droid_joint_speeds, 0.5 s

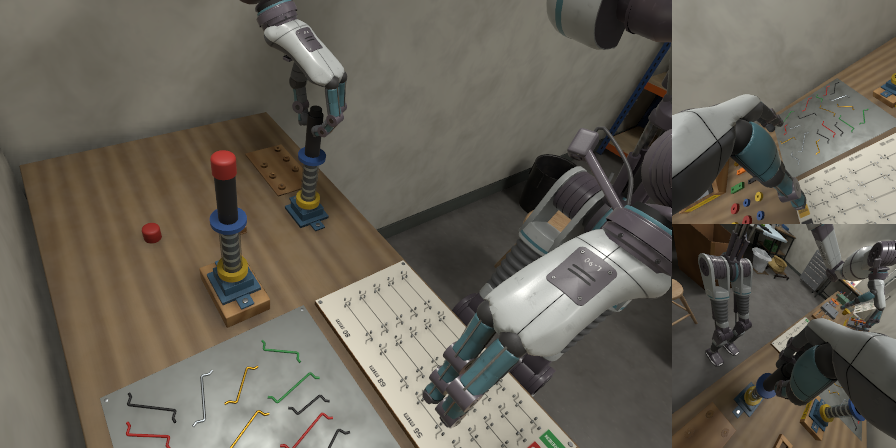R joints -32 110 30 112 137 -66 -92, 488 -362 229, -1 -1 -100, -32 95 -1, 19, tips 20 37 153, 34 78 155, 9 76 153. L joints 65 47 -49 132 42 -100 62, 584 143 255, 0 0 -100, -100 0 0, 119, tips 21 13 152, 30 -130 154, 6 -130 154. Torso joints 538. Base. Camera 874 216 644, -46 -56 -69, -83 55 11

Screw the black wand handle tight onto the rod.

[0.52, -0.62, -0.25, 0.38, -1.02, 0.40, 1.86, 0.96, -0.001, -0.006, 0.002, 0.001, 0.005, 0.001, 0.000, 0.004, 0.001, 0.00, 0.00, 0.00, -0.01, 0.00, 0.00, 0.00, 0.00, 0.000, 0.000, 0.000, 0.000, 0.000, 0.000, 0.000, 0.000, 0.000, 0.002, 0.000, 0.000, 0.000]
